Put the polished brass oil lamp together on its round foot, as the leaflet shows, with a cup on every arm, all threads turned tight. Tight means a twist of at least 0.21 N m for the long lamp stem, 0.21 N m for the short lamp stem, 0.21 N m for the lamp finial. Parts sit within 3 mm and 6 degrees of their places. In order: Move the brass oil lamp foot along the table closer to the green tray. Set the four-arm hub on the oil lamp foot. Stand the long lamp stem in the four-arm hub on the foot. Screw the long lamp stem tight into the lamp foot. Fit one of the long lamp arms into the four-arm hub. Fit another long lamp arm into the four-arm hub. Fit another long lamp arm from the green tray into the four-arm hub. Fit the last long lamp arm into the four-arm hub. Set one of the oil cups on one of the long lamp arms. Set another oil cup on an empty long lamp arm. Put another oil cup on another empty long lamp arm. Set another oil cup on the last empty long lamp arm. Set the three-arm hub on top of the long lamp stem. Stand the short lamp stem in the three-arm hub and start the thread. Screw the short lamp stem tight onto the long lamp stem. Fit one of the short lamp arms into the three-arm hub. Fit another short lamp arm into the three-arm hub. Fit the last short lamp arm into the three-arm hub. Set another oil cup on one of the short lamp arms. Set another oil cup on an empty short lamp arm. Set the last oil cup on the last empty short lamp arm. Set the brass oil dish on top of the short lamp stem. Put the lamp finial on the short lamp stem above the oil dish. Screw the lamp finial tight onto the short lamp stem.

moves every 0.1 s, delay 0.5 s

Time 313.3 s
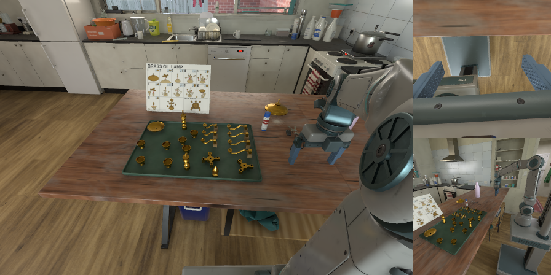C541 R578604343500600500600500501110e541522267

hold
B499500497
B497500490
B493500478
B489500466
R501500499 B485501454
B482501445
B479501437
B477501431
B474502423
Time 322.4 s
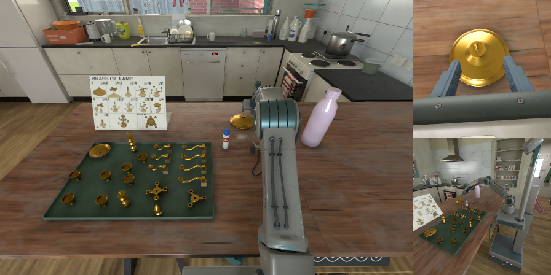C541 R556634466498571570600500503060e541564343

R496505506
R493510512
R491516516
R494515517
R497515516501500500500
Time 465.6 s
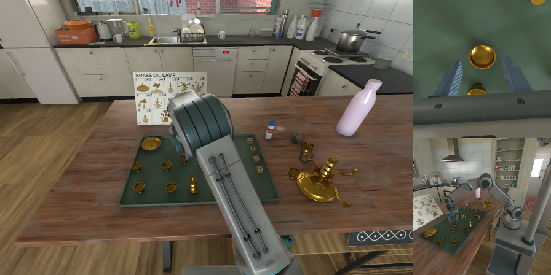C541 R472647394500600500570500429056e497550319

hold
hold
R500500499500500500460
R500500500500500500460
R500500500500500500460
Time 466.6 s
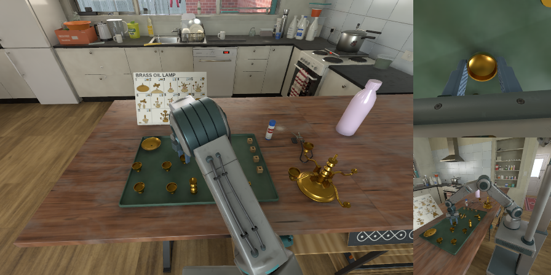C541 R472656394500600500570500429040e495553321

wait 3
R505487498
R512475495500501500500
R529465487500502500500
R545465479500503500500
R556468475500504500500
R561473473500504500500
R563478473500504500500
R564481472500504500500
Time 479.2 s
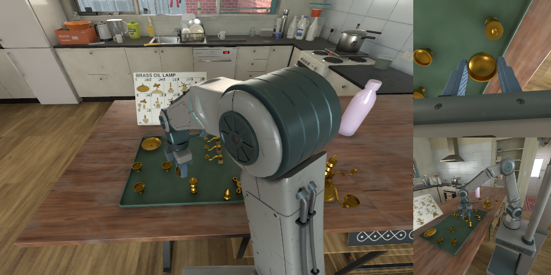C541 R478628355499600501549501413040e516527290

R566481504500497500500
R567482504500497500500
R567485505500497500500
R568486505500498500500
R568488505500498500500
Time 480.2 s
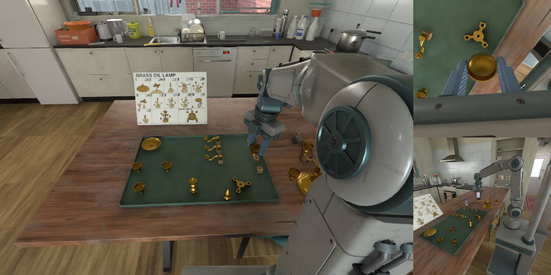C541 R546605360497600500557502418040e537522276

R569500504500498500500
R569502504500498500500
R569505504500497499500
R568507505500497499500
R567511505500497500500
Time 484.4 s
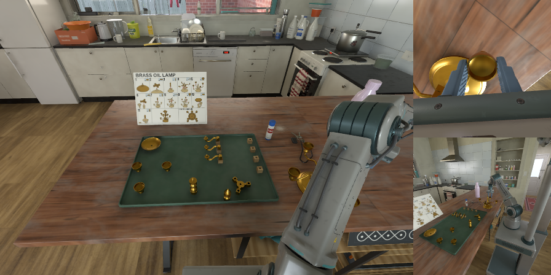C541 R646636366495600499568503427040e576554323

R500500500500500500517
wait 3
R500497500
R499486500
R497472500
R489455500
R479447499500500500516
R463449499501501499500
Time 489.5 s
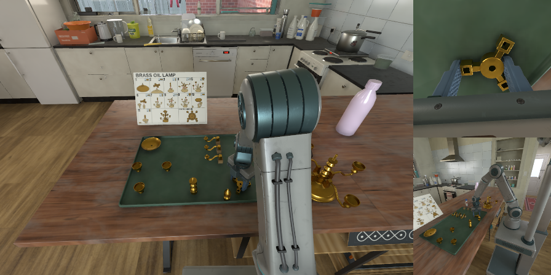C541 R532660363500600500560500420057e524533308

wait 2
R502485500500499500500
R505468500
R516449500500496500500
R527442499500492500500
R541441500500488500500
R550447500500486500500
R558454500500484499500
R562459501500482499500
R564464500500481499500
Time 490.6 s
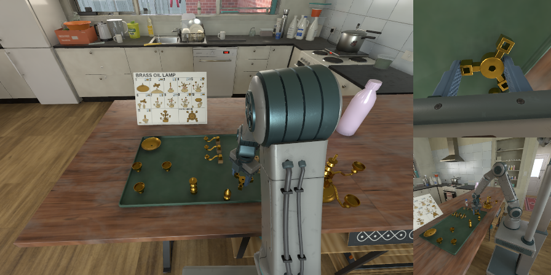C541 R536646363500600500563500423057e529528297

R566468500499481500500
R568473501500481500500
R570476501500480500500
R570480500500480499500
R568485500500480499500
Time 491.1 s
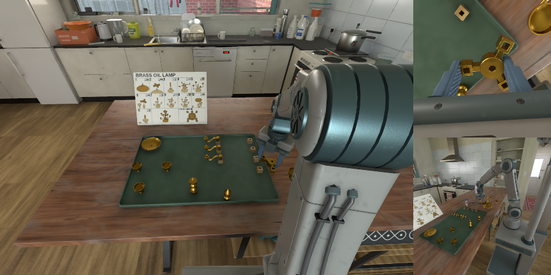C541 R559624364500600501580501440057e536525288

R556495500500484499500
R540502500500488499500
R520504500
R507501501
hold
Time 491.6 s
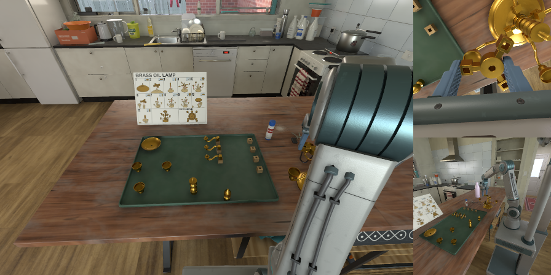C541 R593610364499600500595501470057e544527295

hold
hold
R499500498
R499501497
R499502496
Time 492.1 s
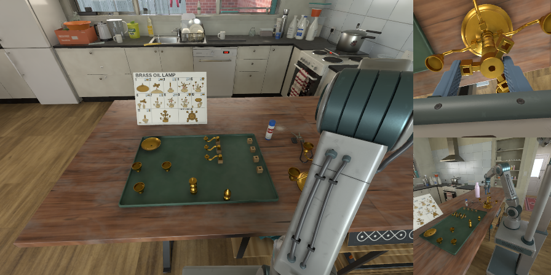C541 R610610364500600500599500487057e551531302

R499503496
R499504497
R500505498
R500505499
R500506500
R499505500
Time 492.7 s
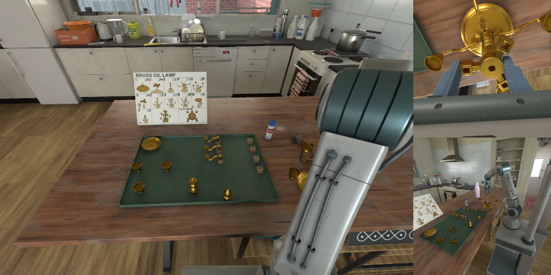C541 R610611363500600500599500486057e551531301

R500505500
R500505500
R500505500
R500505500
R500505500
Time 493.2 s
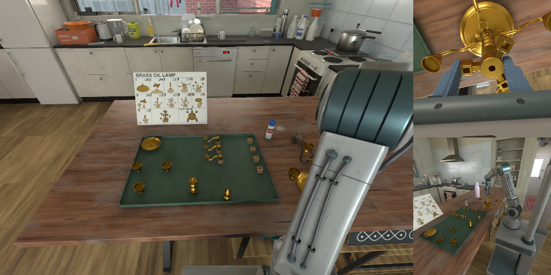C541 R610614363500600500599500486057e551531302

R500506500
R500506500
R500505500
R500505500
R500505500
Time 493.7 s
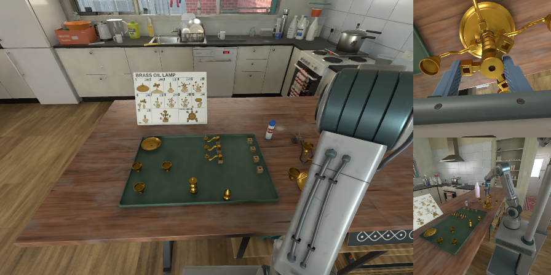C541 R610617363500600500599500486057e551531302

R500505499
R500503499
hold
R500502500
hold
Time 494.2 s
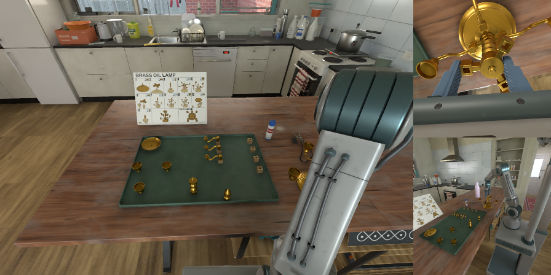C541 R610620363500600500599500486057e552532304

hold
R500499500
hold
hold
hold
R500500500500500500515
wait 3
R500495500
R499483499500499500500
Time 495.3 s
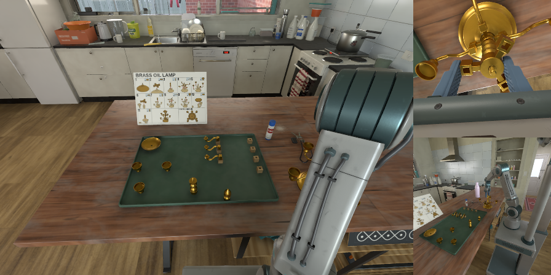C541 R610621363500600500599500486057e552532304

R492470499500496500500
R477462498500490500500
R459464497500483500476
R443472496500475500500
R433484495500471501500
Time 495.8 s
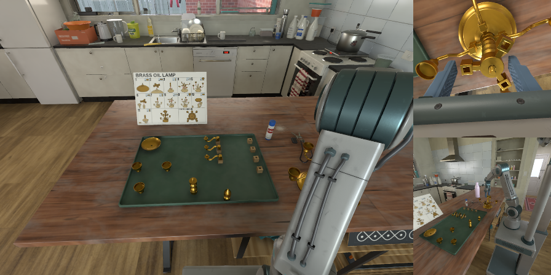C541 R610618363500600500599500487072e552531303

R429493496500469501500
R428499496500468500500
R427504496500468500500
R427507495500469500500
R428510495500469501500
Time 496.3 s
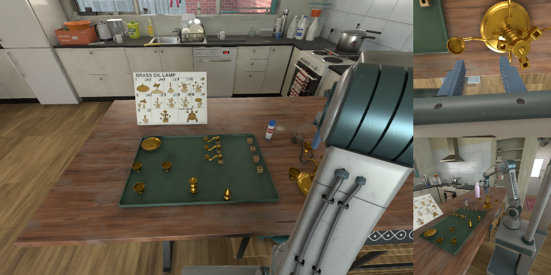C541 R592604361500600500599500514048e546526292

R429512495500469500500
R429515496500469500500
R429517496499469500500
R430519496499470501500
R431521496500470501500
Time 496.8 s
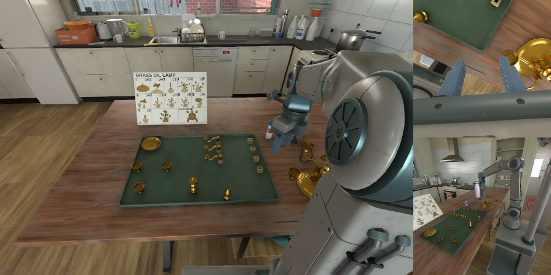C541 R556605359500600501578499563048e539522276

R432523496500470501500
R433526495500471501500
R435530496500472500500
R443533496501475500500
R458533498501482501500
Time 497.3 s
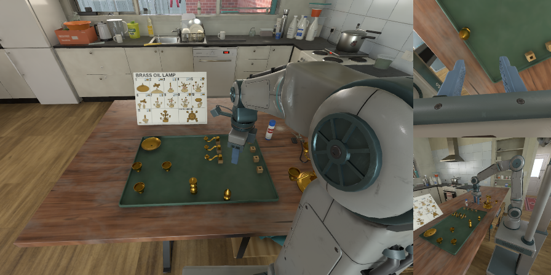C541 R521613356500600500534500594048e535522275

R475527499500490501500
R490515500500496501500
hold
hold
R501499500500500500500
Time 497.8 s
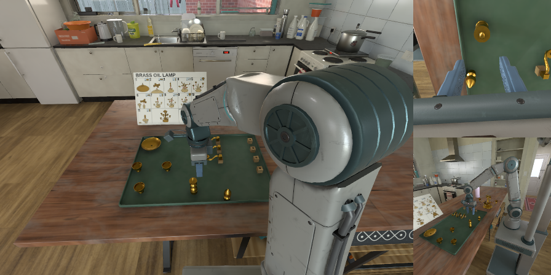C541 R488629354500600500485500599048e526525288

R501501500
R501509501
R501519502
R501527502
R501529501
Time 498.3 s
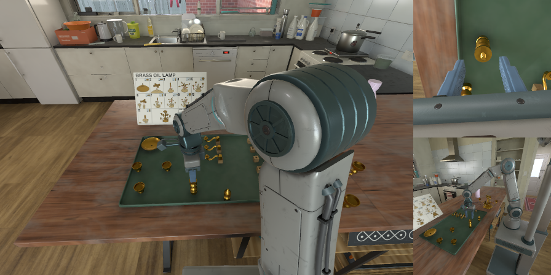C541 R485633354499600500481500598048e524526291

R501527500
R501525500
R500517500
R500508500
R500501499
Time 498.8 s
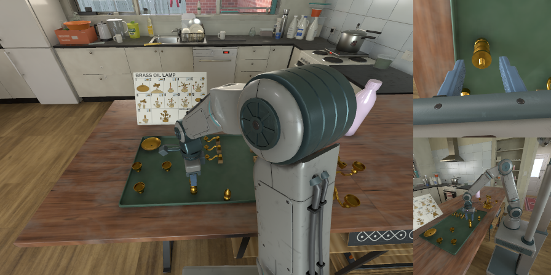C541 R486642354500600500481500598048e522528296

hold
R500499500500500499460
R500500500500500499460
R500500500500500500461
hold
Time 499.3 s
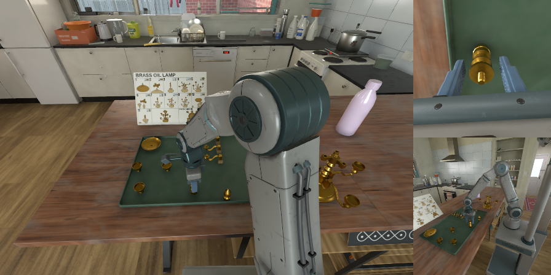C541 R486649354500600500481500598048e520530300

hold
hold
R501487500
R505473500
R517457501
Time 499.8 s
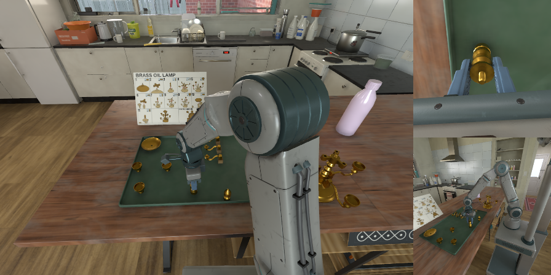C541 R486649354500600500481500598030e520530300

R531450502
R544451503500499500500
R551457503
R556463503
R559467504500499500500
R562471504
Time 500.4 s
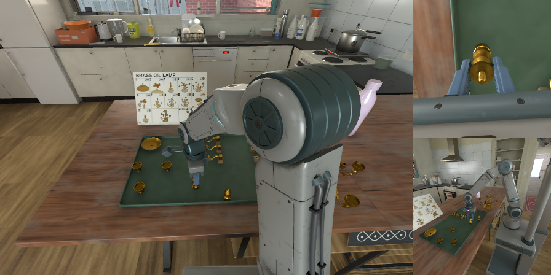C541 R490638355500600500481500598030e524527294

R563474504500499499500
R563476503500499499500
R564478503
R565480503500499500500
R565482504
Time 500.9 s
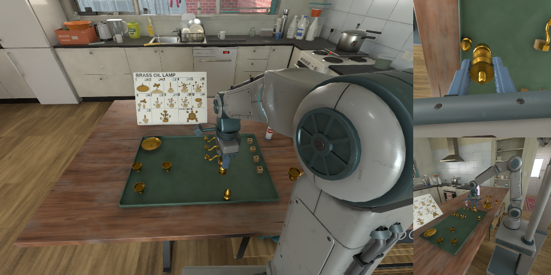C541 R519617357499600500479500598030e534522277

R565483504500499499500
R565484504500499499500
R566485503
R566487503500499500500
R566489504500498499500
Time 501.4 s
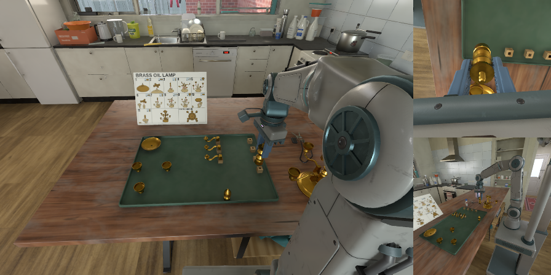C541 R548607358499600500478500598030e537522274

R566490504
R566492504
R563495503501499500500e520511530
R551500502
R536504502
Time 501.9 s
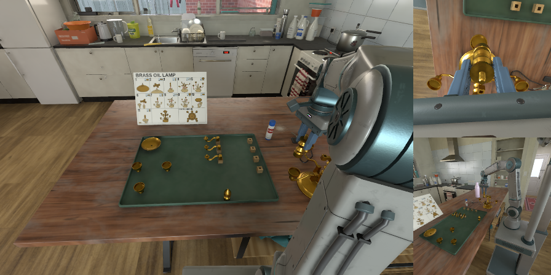C541 R584599360500600500476500597030e544524284

R519504501
hold
R500499500
hold
hold
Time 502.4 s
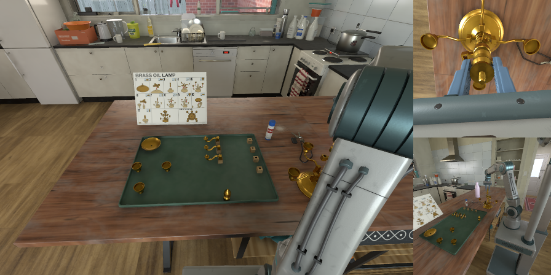C541 R610598362500600500474500597030e551528295

hold
hold
R499499500
hold
hold
R500500500
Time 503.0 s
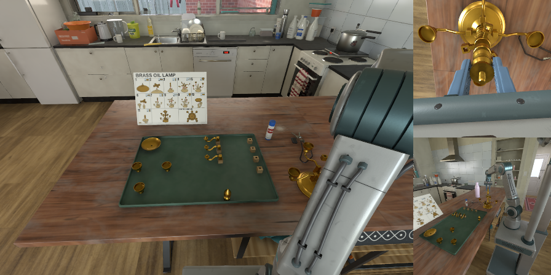C541 R613599362500600500474500597030e554530298

R500502500
R499504500
R499504500
R499504500
R500504500
R500505500
R500505500
R500505499
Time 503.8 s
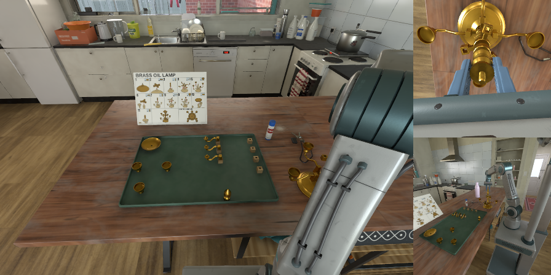C541 R613601362500600500474500597030e554530298

R500499500
hold
hold
hold
hold
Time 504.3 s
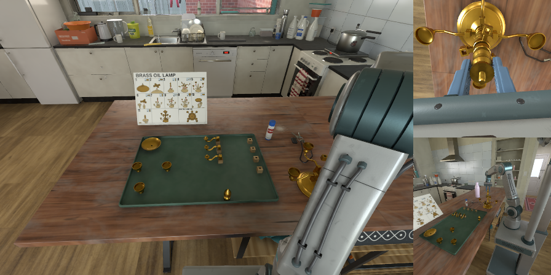C541 R613602362501600501474499597030e554530298

hold
R500497499
R500494499
hold
hold
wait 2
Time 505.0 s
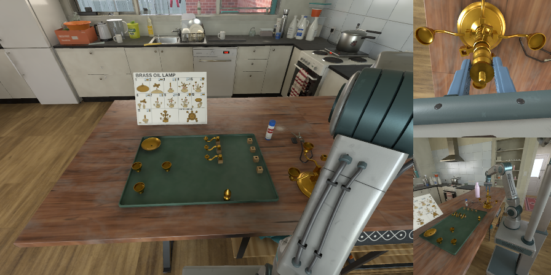C541 R613602362500600500474500597030e554530298

R500501500
R501503501
R501505501
R500505500
R499505499
R500506500
hold
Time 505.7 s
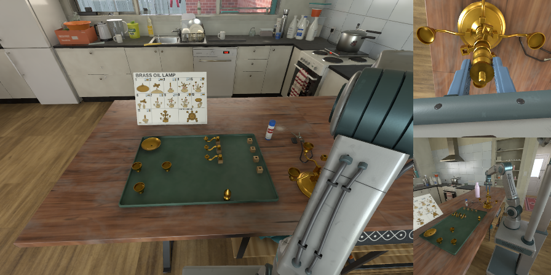C541 R613601362500600500474500597030e554530298

R500499500
hold
hold
hold
hold
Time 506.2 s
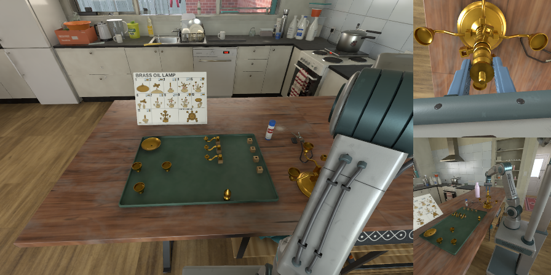C541 R613604362500600500474500597030e554530299

hold
R499499500500522500504
R499499500500545500500
R499499500500559500500
R499499501500560500500
R499499501500560500500
R499499501500560500500
R499499501501560500500
R500499501501560500500e491503509
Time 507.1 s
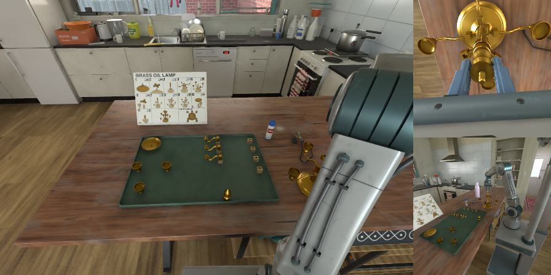C541 R613604362500600500502500600030e553530299

R500499502501560500500
R500498502500560500500
R500498502500559500500
R500498502501559500500
R501498502501560500500
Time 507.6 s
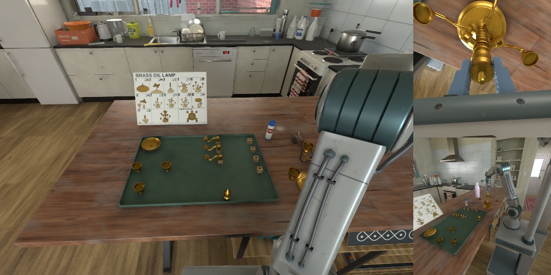C541 R613604362501600500587500549030e551531302

R501498502501560500500
R501498502501560500500e489506514
R501498501501560500500
R501498501501560500500
R501498501500560500500
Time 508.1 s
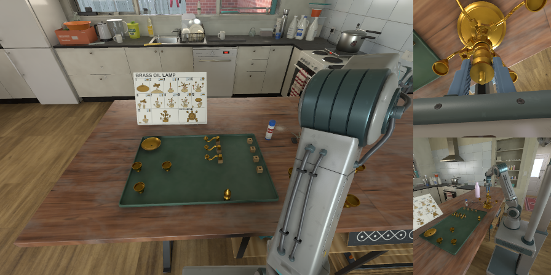C541 R613604362500600500581500442030e546532307

R501498501500560500500
R501498501501560500500e488511518
R501498501501560500500
R501498500500560499500
R501498500500560499500
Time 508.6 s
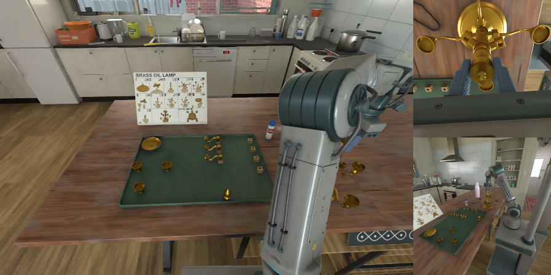C541 R613604362500600500491500400030e541536314

R501498500500560500500
R501498500500560500500e490518521
R500498500500556500500
R500498500500537499500
hold
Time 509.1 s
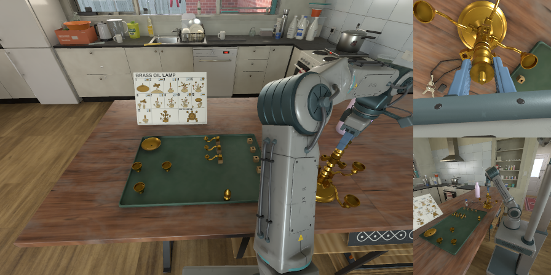C541 R613604362500600500410500457030e535542322

hold
R500498500500500500500
hold
hold
R500499500500500500511
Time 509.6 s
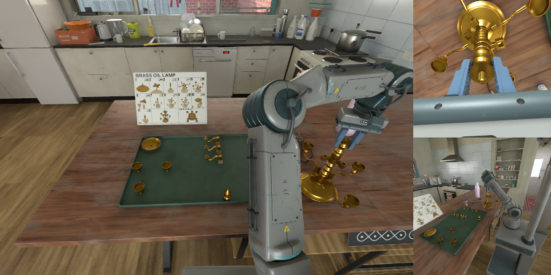C541 R613605362500600500407500537030e532548329

hold
hold
hold
R500500500500488500500
R500500499500466500500
R500499499499448499500
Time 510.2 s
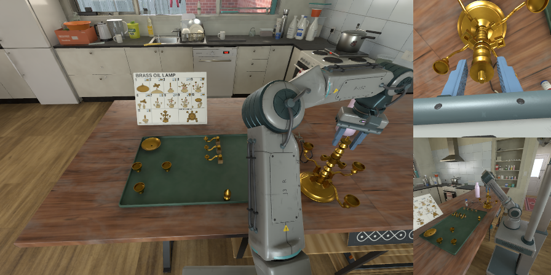C541 R613604362500600500408500539041e532548330

R500499499499441500500e508485482
R499500501500440500500
R500500500500441500500
R500500499500441500500
R500500499500441500500
R500500501500440500500e510491485
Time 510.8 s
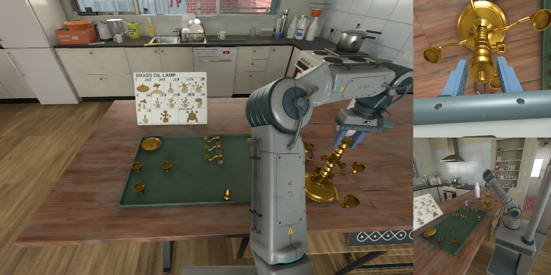C541 R613604362500600500400500501041e534544326

R500499500500440500500
R500500500499441500500
R501500500500441500500
R500500500500441500500
R500499500500441500500
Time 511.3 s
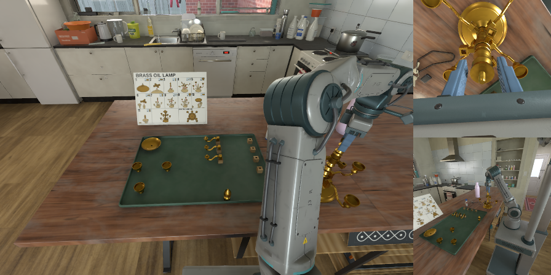C541 R613604362500600500457500410041e540536314

R500499500500441499500
R500500500500440500500
R500500500499440500500e506497493
R500500500499441500500
R500500500500441500500
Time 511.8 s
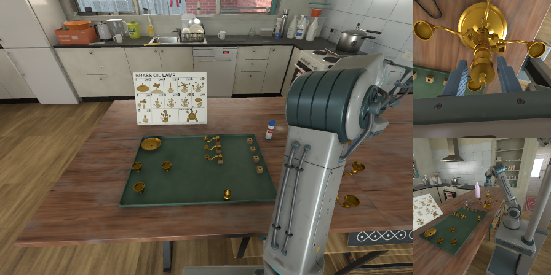C541 R613604362500600500546500411041e544533309

R500500500500441500500
R500500499500440500500
R499500500500440500500
R500500500500441500500
R501500500500441500500
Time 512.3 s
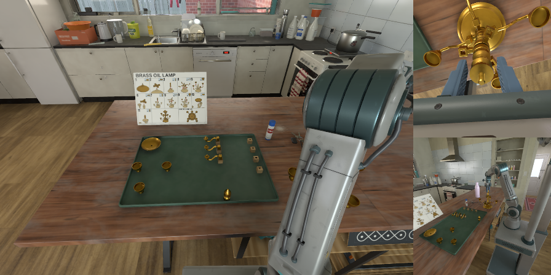C541 R613604362500600500600500494041e549532305

R500500500500441500500e503499496
R500500500500440500500
R499499500500440499500
R500499500500440499500
R500500500500453500500
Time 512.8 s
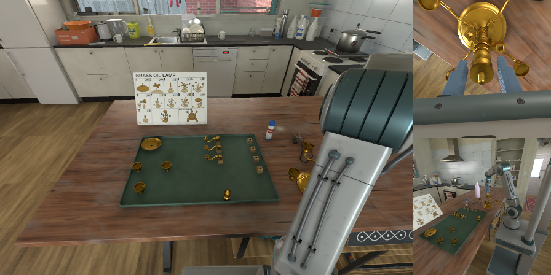C541 R613604362500600500557500582041e552530301

R500501500500475500500
hold
hold
hold
R500500500500500501484
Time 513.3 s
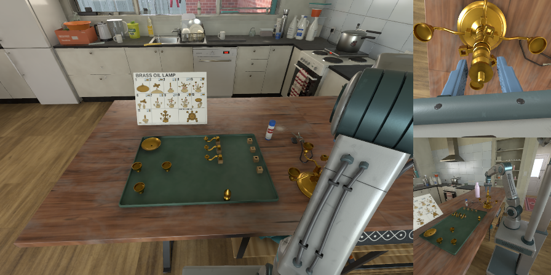C541 R613604362501600500450501587041e555530298

hold
R500500500500500500500
hold
R500500500500513500500
R500500500500534500494
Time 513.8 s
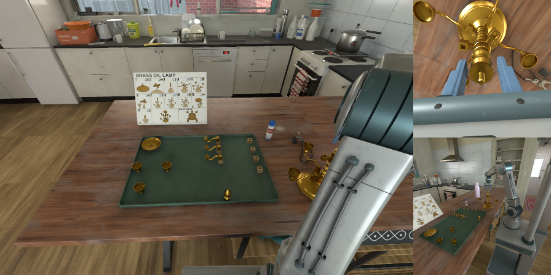C541 R613604362501600500440500580041e555530298

R500500500500552500500
R500500500500558500500
R500500501500559500500
R500499501500560500500e492502507
R500499501501560500500
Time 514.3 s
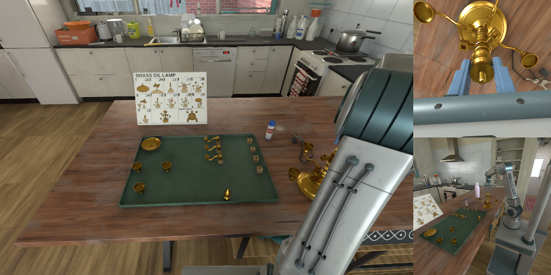C541 R613604362500600500449500586030e555530298

R500499501501560500500
R500499501501559500500
R500499501500559500500
R500499501500560500500
R500499501500560500500e491503509
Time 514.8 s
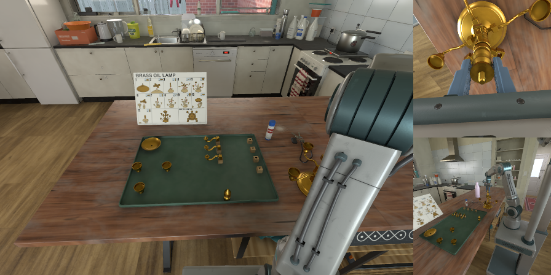C541 R613604362500600500535500594030e553530300

R500499501501560500500
R500499501501559499500
R500499501500559500500
R501499501500559500500
R501499501500560500500e489506513
